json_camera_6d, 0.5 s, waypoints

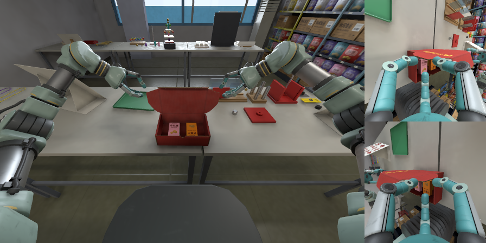R 205 -145 580, -66 36 66, 54 84 9, 36, tips 0 -26 147, 23 13 147, -22 13 146. L -201 -146 582, 66 35 66, 53 -84 -9, 36, tips 0 26 147, 23 -13 146, -22 -13 146. Base. Head 0 42. Camera 510, 0 -73 -68
{"right": {"position": [0.205, -0.145, 0.580], "rotation": [0.523, -0.413, 0.746, 0.539, 0.838, 0.086], "gripper": 0.036, "thumb": [0.000, -0.026, 0.147], "index": [0.023, 0.013, 0.147], "middle": [-0.022, 0.013, 0.146]}, "left": {"position": [-0.201, -0.146, 0.582], "rotation": [-0.523, -0.410, 0.747, 0.533, -0.841, -0.089], "gripper": 0.036, "thumb": [0.000, 0.026, 0.147], "index": [0.023, -0.013, 0.146], "middle": [-0.022, -0.013, 0.146]}, "base": [0.000, 0.000, 0.000], "head": [0.000, 0.742]}

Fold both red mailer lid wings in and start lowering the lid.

{"right": {"position": [0.179, -0.132, 0.608], "rotation": [0.481, -0.449, 0.753, 0.569, 0.813, 0.121], "gripper": 0.028, "thumb": [0.000, -0.024, 0.146], "index": [0.020, 0.012, 0.146], "middle": [-0.020, 0.012, 0.145]}, "left": {"position": [-0.175, -0.135, 0.612], "rotation": [-0.457, -0.460, 0.761, 0.586, -0.800, -0.131], "gripper": 0.028, "thumb": [0.000, 0.022, 0.147], "index": [0.021, -0.012, 0.146], "middle": [-0.020, -0.012, 0.146]}, "base": [0.000, -0.001, 0.000], "head": [0.000, 0.742]}
